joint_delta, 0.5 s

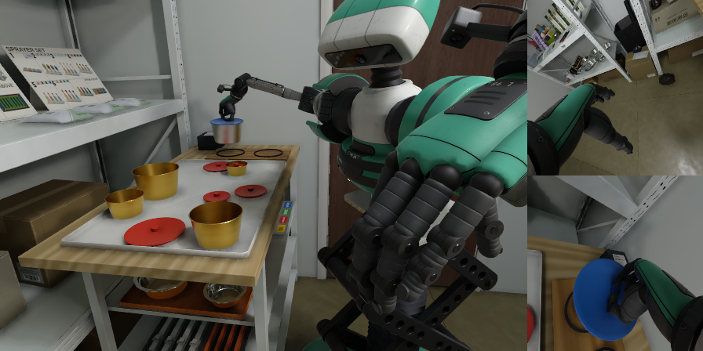R joints 111 107 -83 63 62 -63 23, 266 -868 170, 4 -11 -99, 40 -91 12, 6, tips 17 32 107, 18 61 109, 7 45 63, -10 43 56, -22 42 51. L joints -16 70 73 120 87 -103 11, 350 458 269, 0 0 -100, -100 0 0, 96, tips 15 12 123, 21 -106 124, 4 -106 125, -13 -107 122, -28 -104 102. Torso joints 211. Base. Camera 528 629 414, -26 -91 -32, -96 29 -4

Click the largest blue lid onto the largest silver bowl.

R497501510490492500500494t503521488i505479485m500500500r500500500l501499500 L501499501498500499498500 B500500500
